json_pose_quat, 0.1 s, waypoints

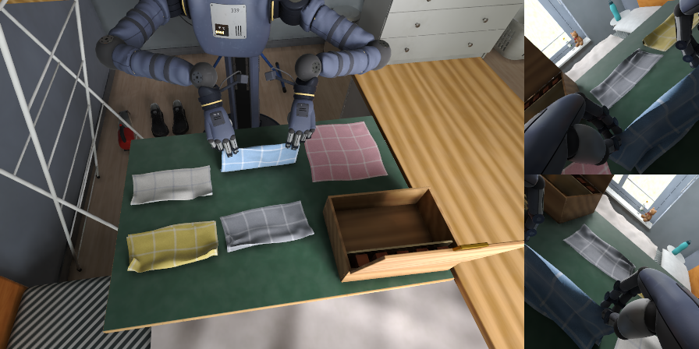R 582 70 107, 1 10 -100, 92 39 5, 0, tips 17 45 122, 24 56 125, 5 54 124, -10 43 56, -22 42 51. L 538 248 108, 6 -9 -99, -100 -4 -5, 0, tips 16 -43 123, 23 -56 125, 6 -55 124, -11 -43 56, -22 -42 51. Base. Camera 1152 218 799, -57 -5 -82, -10 100 0
{"right": {"position": [0.582, 0.070, 0.107], "rotation": [0.022, -0.548, -0.835, -0.044], "gripper": 0.000, "thumb": [0.017, 0.045, 0.122], "index": [0.024, 0.056, 0.125], "middle": [0.005, 0.054, 0.124], "ring": [-0.010, 0.043, 0.056], "little": [-0.022, 0.042, 0.051]}, "left": {"position": [0.538, 0.248, 0.108], "rotation": [0.011, 0.720, -0.692, 0.051], "gripper": 0.000, "thumb": [0.016, -0.043, 0.123], "index": [0.023, -0.056, 0.125], "middle": [0.006, -0.055, 0.124], "ring": [-0.011, -0.043, 0.056], "little": [-0.022, -0.042, 0.051]}, "base": [0.000, 0.000, 0.000]}

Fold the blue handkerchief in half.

{"right": {"position": [0.595, 0.069, 0.104], "rotation": [0.033, -0.551, -0.833, -0.030], "thumb": [0.017, 0.057, 0.117], "index": [0.022, 0.046, 0.121], "middle": [0.005, 0.048, 0.121], "ring": [-0.010, 0.042, 0.056], "little": [-0.021, 0.042, 0.051]}, "left": {"position": [0.551, 0.246, 0.103], "rotation": [0.025, 0.721, -0.691, 0.036], "thumb": [0.016, -0.049, 0.121], "index": [0.022, -0.052, 0.123], "middle": [0.006, -0.052, 0.123], "ring": [-0.011, -0.043, 0.055]}, "base": [-0.001, 0.000, 0.001]}
